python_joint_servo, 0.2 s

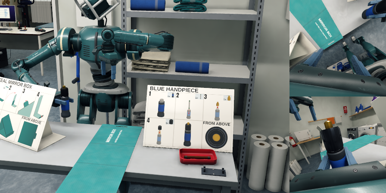R joints 33 58 -68 109 14 21 -143, 433 -81 147, 43 90 0, 90 -43 1, 40. L joints 104 40 -86 113 -74 97 -151, 387 130 292, -1 0 -100, -72 -70 1, 90. Torso joints 467. Base. Camera 2029 548 745, -94 -13 -32, -14 99 1
right.servo_j([0.572, 1.005, -1.194, 1.907, 0.244, 0.372, -2.502])
right.gripper.move(0.040)
left.servo_j([1.818, 0.695, -1.500, 1.976, -1.294, 1.701, -2.635])
left.gripper.move(0.090)
torso.move(0.467)
base.move(0.000, 0.000, 0.000)

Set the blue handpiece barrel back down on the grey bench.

right.servo_j([0.657, 0.870, -1.265, 1.833, 0.187, 0.340, -2.449])
right.gripper.move(0.030)
left.servo_j([1.818, 0.695, -1.500, 1.978, -1.295, 1.701, -2.634])
